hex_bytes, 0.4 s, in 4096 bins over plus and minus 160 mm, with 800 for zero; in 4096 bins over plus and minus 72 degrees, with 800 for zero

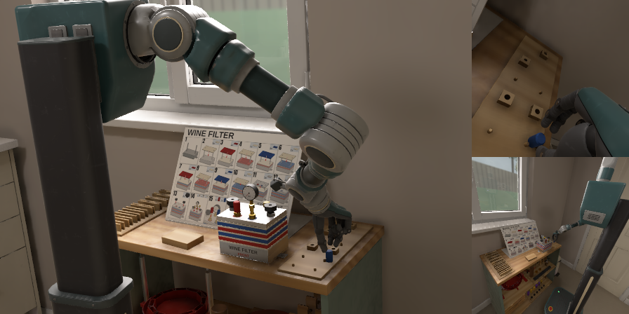R 185 645 1413, 0 100 0, 67 0 74, 24, tips 14 27 125, 24 66 126, 7 66 125, -10 40 66, -21 39 60. Base. Camera 701, -2 27 96, 100 7 0

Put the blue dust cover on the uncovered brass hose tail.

8008018758028017F2BF6800800800800800800800800800800800800800800800800800800
